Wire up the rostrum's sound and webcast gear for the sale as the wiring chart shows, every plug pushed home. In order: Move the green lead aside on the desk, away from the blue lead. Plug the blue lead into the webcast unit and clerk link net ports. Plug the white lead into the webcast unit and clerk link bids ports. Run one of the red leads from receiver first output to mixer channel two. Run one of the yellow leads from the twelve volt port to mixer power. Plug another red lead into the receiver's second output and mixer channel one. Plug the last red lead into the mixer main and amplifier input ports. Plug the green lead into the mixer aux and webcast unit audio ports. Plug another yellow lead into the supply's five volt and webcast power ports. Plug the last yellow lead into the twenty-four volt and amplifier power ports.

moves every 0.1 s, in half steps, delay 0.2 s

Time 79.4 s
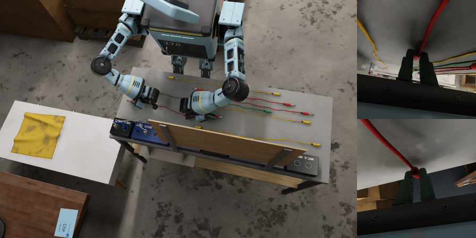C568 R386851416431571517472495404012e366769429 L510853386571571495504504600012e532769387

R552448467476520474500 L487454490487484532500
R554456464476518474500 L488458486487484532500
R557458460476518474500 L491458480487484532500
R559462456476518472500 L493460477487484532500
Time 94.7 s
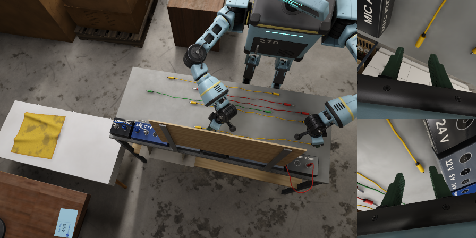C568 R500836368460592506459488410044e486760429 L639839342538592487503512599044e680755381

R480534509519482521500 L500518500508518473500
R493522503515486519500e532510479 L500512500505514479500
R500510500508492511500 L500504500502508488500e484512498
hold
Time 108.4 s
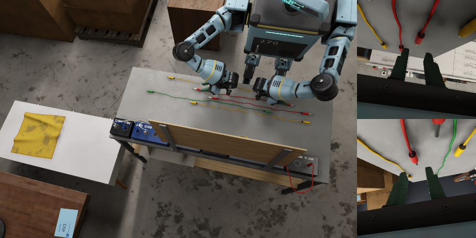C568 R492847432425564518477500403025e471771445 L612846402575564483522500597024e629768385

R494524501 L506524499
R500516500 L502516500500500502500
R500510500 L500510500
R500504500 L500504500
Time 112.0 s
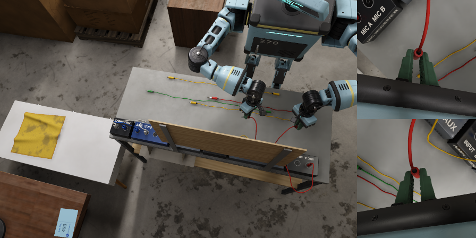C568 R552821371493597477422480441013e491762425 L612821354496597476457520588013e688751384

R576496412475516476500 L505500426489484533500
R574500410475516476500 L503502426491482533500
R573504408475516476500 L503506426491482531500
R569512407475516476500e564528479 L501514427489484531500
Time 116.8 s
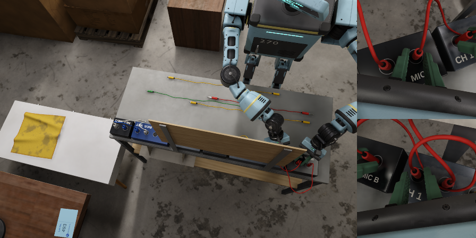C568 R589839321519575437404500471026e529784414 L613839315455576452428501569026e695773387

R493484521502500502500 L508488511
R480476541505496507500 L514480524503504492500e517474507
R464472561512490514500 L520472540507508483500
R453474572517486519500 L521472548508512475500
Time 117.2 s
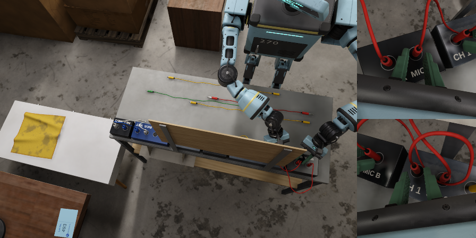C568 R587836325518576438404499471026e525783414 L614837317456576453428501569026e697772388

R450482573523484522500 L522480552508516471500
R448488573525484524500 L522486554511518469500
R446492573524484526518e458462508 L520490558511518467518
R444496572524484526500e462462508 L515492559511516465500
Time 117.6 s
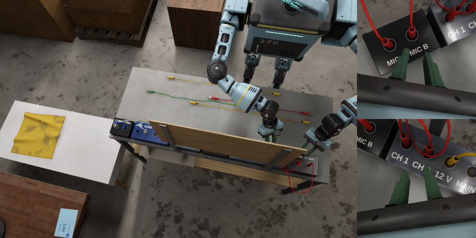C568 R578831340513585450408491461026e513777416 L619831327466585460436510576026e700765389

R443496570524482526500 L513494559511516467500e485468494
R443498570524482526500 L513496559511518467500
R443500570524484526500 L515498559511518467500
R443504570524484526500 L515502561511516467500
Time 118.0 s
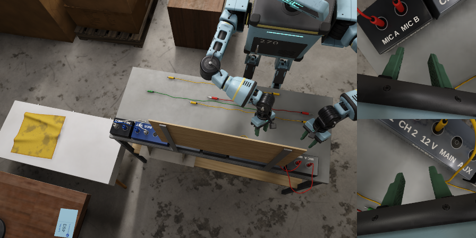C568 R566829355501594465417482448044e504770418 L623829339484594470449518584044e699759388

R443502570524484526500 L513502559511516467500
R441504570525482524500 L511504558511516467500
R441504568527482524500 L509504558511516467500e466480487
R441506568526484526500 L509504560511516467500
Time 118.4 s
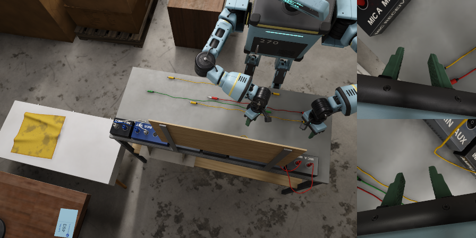C568 R554829370487597481427477435044e498766421 L626830352504598478464522591044e695755387

R443506568524484526500 L511506558509518467500
R443508568522484526500e480486511 L511510558511518467500
R443508568522484526500 L511510558511516469500
R441510566524484526500 L512510556509516469500
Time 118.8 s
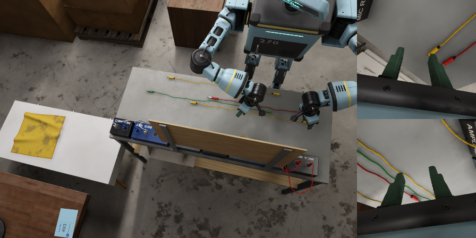C568 R542830384471596495440478423044e493763424 L628831365525595483481522596044e688752384

R441512566524484526500 L512514556509516467500e444498485
R445516567525484524500e495482505 L510520556511516467500
R445520567525484524500e500478502 L508522554511516467500
R446524561522484526500e500494500 L507528548511516469500
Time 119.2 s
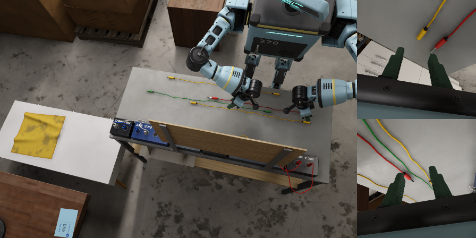C568 R530833399453588507454482413044e489762427 L631833377545588485498518598044e677751381

R449534559522484526500e500516498 L508538542511516469500
R461538547523484524500 L505538531511516469500
R473540532523484524500 L503534519509516469500
R485534518521486521500 L503528509508514473500
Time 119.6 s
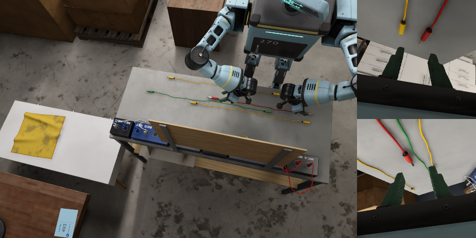C568 R519839412437576514468490406044e488760427 L632840386563576485513509599044e663756379

R495522507516490517500 L500518502507510479500
R500510502509494509500 L500508500504506488500
hold
hold
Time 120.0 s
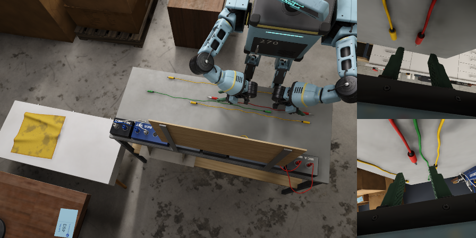C568 R516845415426566517476499403044e494766423 L633845388574565483522501598044e651763379

hold
R491506503500500500478 L504504501500500500480
R483512507500502500500 L510508500
R478524511 L520518499
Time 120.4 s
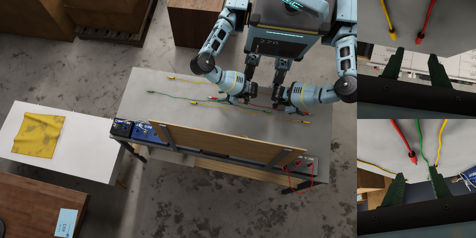C568 R516845416425564517478500403044e495767423 L633845388575564482523500597044e651764379

R478534509498502500500 L525526498
R487530506 L519530497
R493520503500502500500 L510528498500498500500
R499512504 L504522501
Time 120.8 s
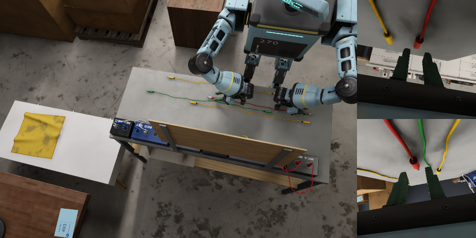C568 R511851418426564518476500403024e493770424 L637849388575564482523500597024e653766379

R501508506 L502514500
R503508507 L500510500
R501512504 L500508500
R500510500 L500506500
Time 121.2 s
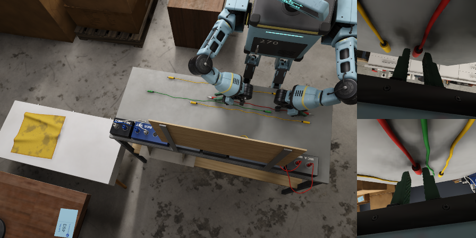C568 R511853418426564519475500403022e492772425 L638853388575564483522500598024e653769379

hold
hold
hold
hold
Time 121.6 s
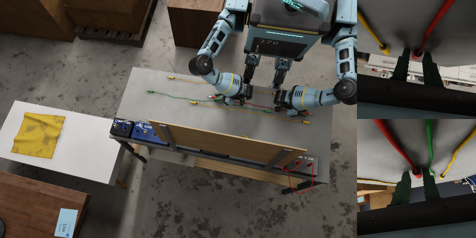C568 R511855419426564519475500403022e493773425 L638854388575564483522500597024e653770379

R500500500500500500478 L500500500500500500476
hold
hold
hold
hold
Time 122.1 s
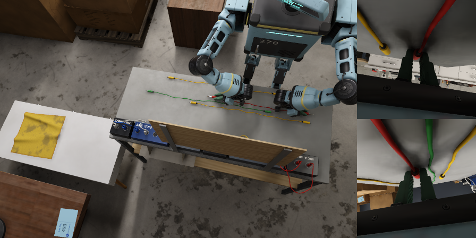C568 R511855419426564519475500403013e493773425 L638854387575564483522500597013e653770379

hold
R502492498493504493500 L496490501499496508500
R507480497488510486500 L490476500495492517500
R511460492483514481500e467460519 L476454496492488525500
R516446486479516479500e464450525 L465438493492484529500e536442500
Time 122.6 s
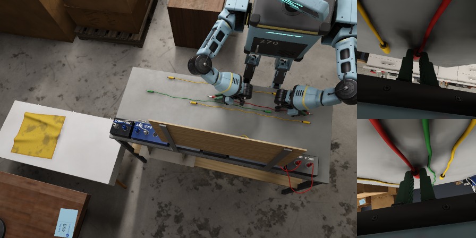C568 R512854418428567518473497404012e492772425 L637853388573567484520502598012e654769379

R517438478477516476500 L454434485491482531500
R517442470478516474500 L446438480489482533500
R514448462477516476500 L441448473489484531500
R511450455477516476500 L438454468491484531500
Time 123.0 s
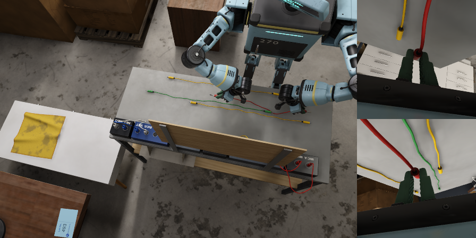C568 R515844415440579514463489408012e484763431 L631842386560579486510510599012e661758379

R510456449477516476500 L435460464491484531500
R508462445477516476500 L435464462489482533500
R505464440477516476500 L433468459489482533500
R503468440478516474500 L431474459491484531500e498488502
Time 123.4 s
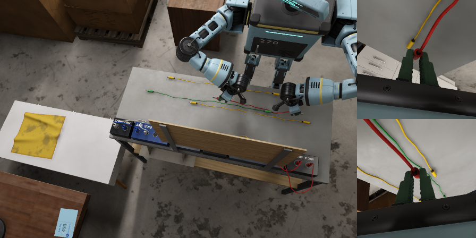C568 R518832405459591505448481417012e477757437 L616831379539591486492518598012e665752379

R503472438478516474500 L430478457491484531500
R504476436477516476500 L430478457489484533500
R502480434477516476500e490498513 L432482455489484533500
R500482433477516476500 L430484455489484533500
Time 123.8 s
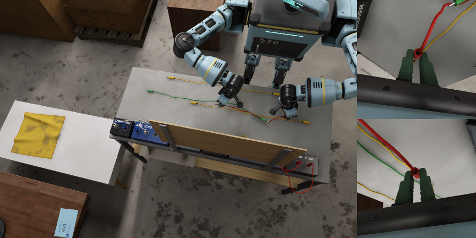C568 R518825392476597493435479427012e473755442 L601825370519597483475521594012e665750380

R500482431475516476500 L430486455489484531500
R500484431475516476500 L428486453489484531500
R498488431477516476500 L430488453489484533500e484510498
R498490431477516476500 L433490451491484533500e484512498
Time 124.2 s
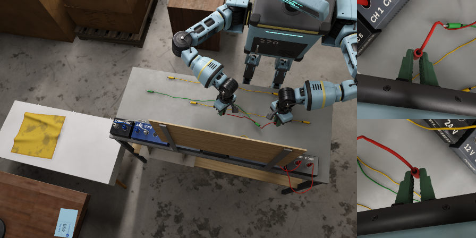C568 R518821377491597478423479439012e471756445 L586822361499597477459521589012e662752379

R500492431476516474500 L431492451491484533500e480516499
R499494429475516476500 L431496449489484533500
R498500431475516476500 L431500447489484533500
R498508431477516476500 L433508447489482533500
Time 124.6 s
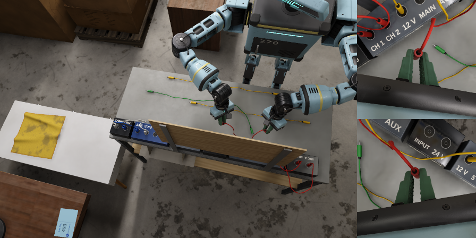C568 R518819362505593462413485452012e470759445 L571819350479593469445515582012e658755379

R496516431478516474500e503526494 L435512446489482533500
R498522435477516476500 L441522447489484531500
R496528447479514479500 L455530451492486527500e477540503
R498528461482510483500 L470530459492490523500e483532504
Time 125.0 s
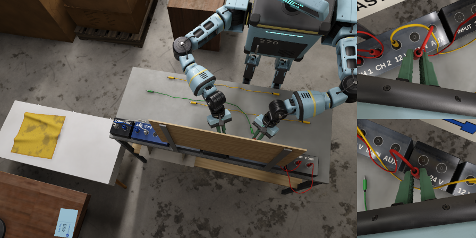C568 R516821347515583447406494465013e471765444 L556821339463583459432506573012e652762379

R498524475489506490500 L482526473494494513500
R500518486 L492522485
hold
hold
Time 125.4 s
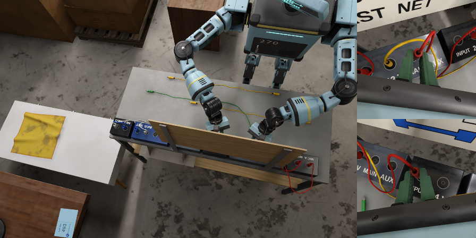C568 R516826340519576437404500471013e472771443 L550826332455576453427500569012e648769380

hold
hold
R496508497 L499508496
R493514495 L497512491500500498500
R494516497 L499514494
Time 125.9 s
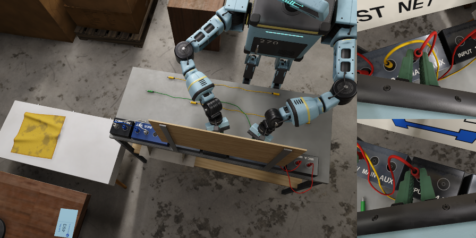C568 R516827339519575437404500471013e473772443 L550828331455576452427500569012e647770380

R498510498 L500512498
R502510500 L500512500
R502510500 L500510500
R500512500 L500510498
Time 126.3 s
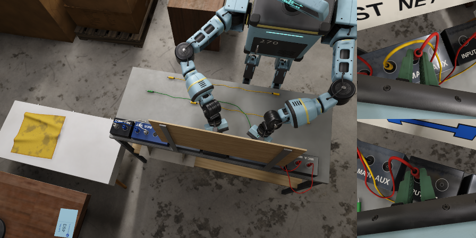C568 R515830339519576437404500471013e473773442 L550831330456576453427501569012e646772380

R500512500 L500512500
R500510500 L500510500
hold
hold
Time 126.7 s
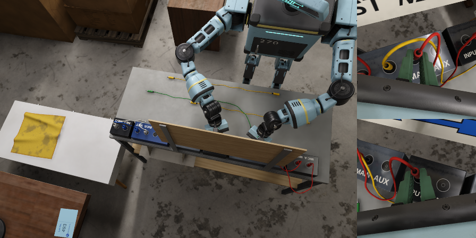C568 R515832338519575437404500471013e474774442 L550833329456576452427501569012e646773380

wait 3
R500498502
hold
R498498502
hold
hold
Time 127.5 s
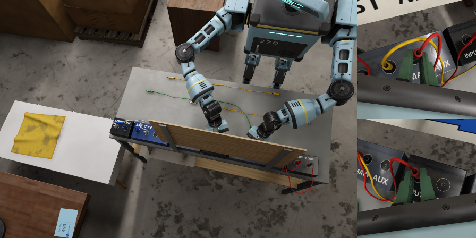C568 R515833339519575437404500471013e474774442 L550833329456576452427501569012e645774380

R500512502 L502512502
R500524502 L502524502
R500532500 L502532502502500498500
R500538500 L500538500
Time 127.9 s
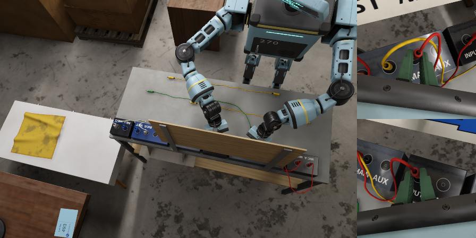C568 R515833339519575437404500471013e474775442 L550833329456576452427501569012e646774380

R498542502 L500540500
R498546502 L502546500
R498544502 L500536500
L502528500
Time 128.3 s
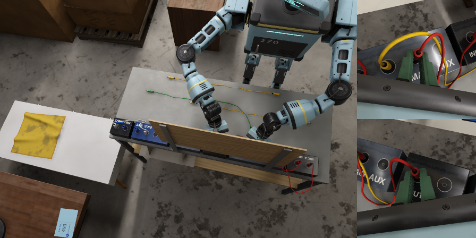C568 R515836338519574436404500471013e474777442 L550837330455575452427501569012e645777381

R497514504 L502518500
R497504504 L502508500e498492498
R497500504 L502502500
R497496504 L502500500
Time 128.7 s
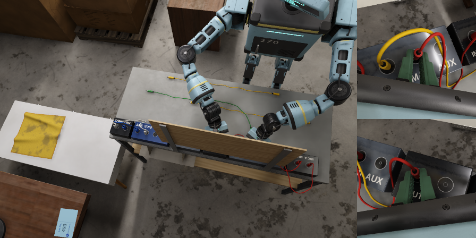C568 R515839338519574435404500471013e475778442 L550839329455575452427501569012e645778381

L502498500
hold
hold
R498498502502500500513 L500500500500500500514
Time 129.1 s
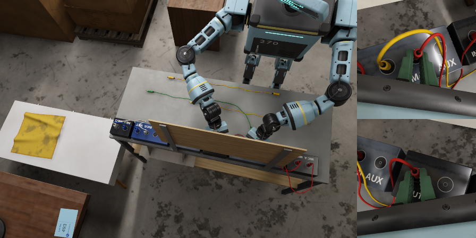C568 R515839338519575437404500471013e474778442 L550839329455576453427500569012e645777381

R498500500500500500500 L500502500
hold
R500504502 L500504502
R500500502 L502500502
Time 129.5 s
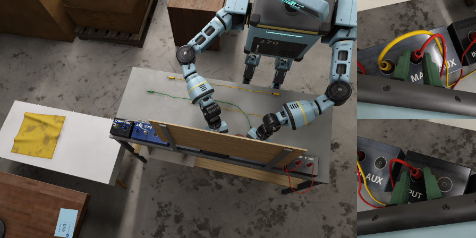C568 R515838338519575437404500471025e475778442 L550839329455576453427500569022e645777381

R499496504e498490502 L504496503
R499492508 L505492505
R496490514502500502500 L509488509
R492484525505498505500 L519484519499508494500
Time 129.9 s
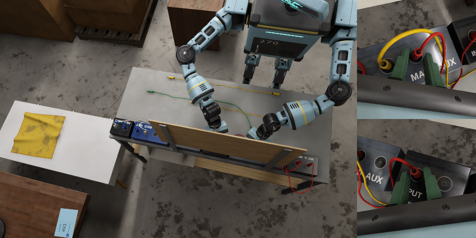C568 R515838339519575437404500471026e474777442 L550838330456576453427500569026e645776381

R488476537509494509500 L529476525496516487500
R483476546514490514500 L534474527493522481500
R481482548518488517500 L538480530493526477500
R479486547517486519500 L540484528494528475500
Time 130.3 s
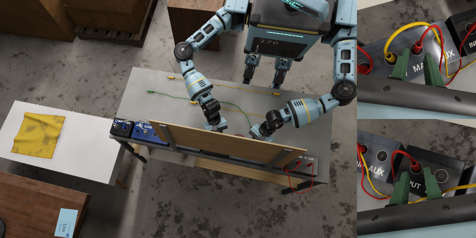C568 R513835343518577439405498470026e471773445 L553835332456577454430503572026e650773380

R479490547517486519518 L540486528494528475518e527460496
R477490547519488519500 L542490529492528474500e527462498
R476492549519488519500 L544490529491528476500e526466500
R475494547517488519500 L542490527493528477500
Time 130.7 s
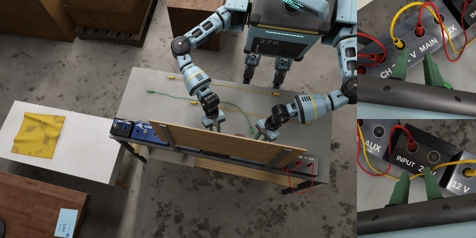C568 R509831354512587451409490460032e468768449 L562831339462582458449520584030e656765378

R477498547517488519500 L544494527494528475500
R477498547519488519500 L542496527494530475500
R475498547519488519500e495478507 L545496525494528475500
R474500549520488517500 L544498527493528477500
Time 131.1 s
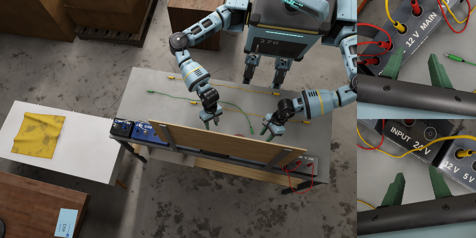C568 R504829364503593464415483450044e466764451 L572828345468586460473532591044e662758379

R474500549517488519500 L544498527491528476500
R475500547517488519500 L545498525492528474500
R475504547519488519500 L545498525492528474500e513470506
R475502547519488519500 L545500525494528475500e515472506
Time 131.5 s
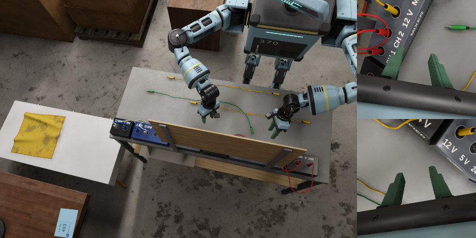C568 R499829373494597475421480442044e465760454 L581828350475589461495539592044e668753379

R475502547517488519500 L543500525493528477500e517478507
R475504547517488519500 L544502527493528477500e517480507
R475504547517488519500 L545502525492528474500e509474507
R475506547519488519500 L545504525492528474500e507476507
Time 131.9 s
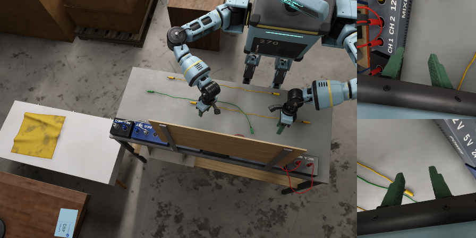C568 R493829385480597489431478431044e464759455 L591827356484590460525543587044e671748381

R475506547517488519500 L543504525491528476500e513484506
R475508547517488519500 L544506527494528475500e511486506
R475508547517488519500 L545504525494528475500e507480507
R475508545517488519500 L543506525491528476500e505480507
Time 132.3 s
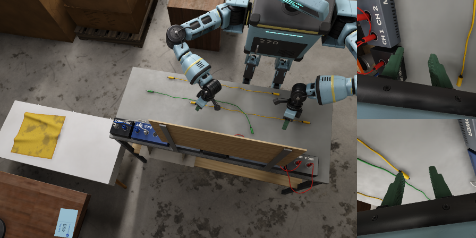C568 R488830395468595499441479422044e463758457 L601828361492590457550541576044e674743382

R477514547519488519500 L542512527491528476500e518504501
R477512543519488519500 L541510524491528476500e522518499
R477514543519488519500 L543514525494528475500e525526498
R478516541517488519500 L541514522492528474500e518524499
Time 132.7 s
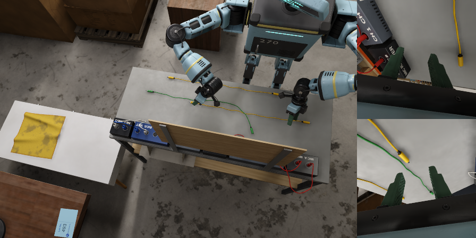C568 R482832405455589507451482415044e463758458 L610829367498588452572534561044e677741383

R477526543518488517500 L539522522492528474500e519534497
R478528537517488519500 L535524520491528476500e521542497
R483534534517488519500 L533534519493528477500e517552496
R488534524517488519500 L524534514491528476500e505548495
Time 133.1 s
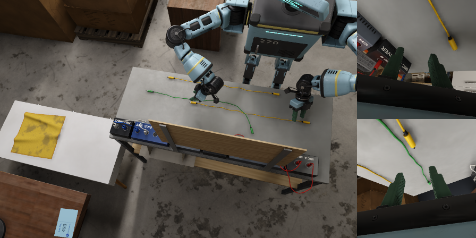C568 R478836414442580514461488409044e463759458 L619833371504585447588522542044e681747383

R492530515517488519500 L513530508491528476500e497546493
R497524508516490517500 L504524503493524479500e497544495
R500516502512492512500 L502516500495518483500e500536498
L500504500497510491500e500518500
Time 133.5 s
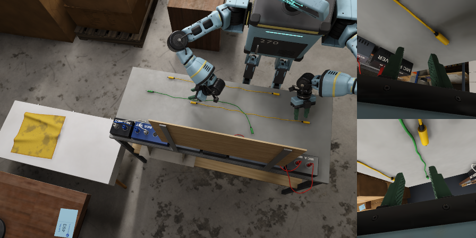C568 R475843420430569518471496404044e465763453 L625840375507581441597507521044e683757382

hold
R498500500500500500500
hold
R500500500
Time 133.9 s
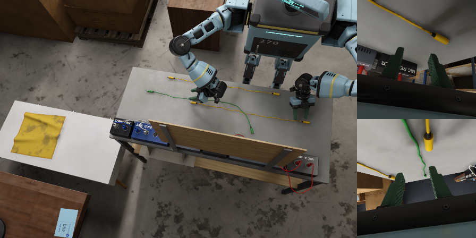C568 R475845420426564519475500403044e467765450 L625842375508579439599500513044e683762382

B500497500
B500493500
B500488501
B500484502
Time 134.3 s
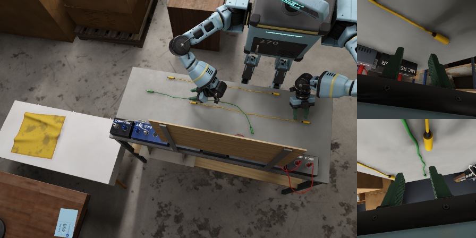C568 R475845420426564519475500403044e467765450 L624842375508579439599500513044e683762382

L498500500 B500479502
B499475502
B499471502
B500468502
